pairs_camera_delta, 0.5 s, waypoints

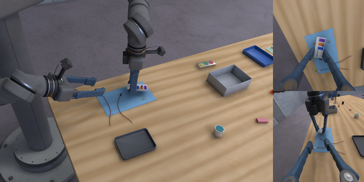R -142 -14 844, 67 0 74, 59 60 -54, 44. L -15 -22 943, -9 71 70, 5 70 -71, 31. Camera 683, 9 -71 -70

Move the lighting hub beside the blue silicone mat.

R: position x=+0 y=+0 z=+0 | L: position x=-20 y=-9 z=+8 rotation rx=+2.0 ry=-17.8 rz=-16.8 grip=-9
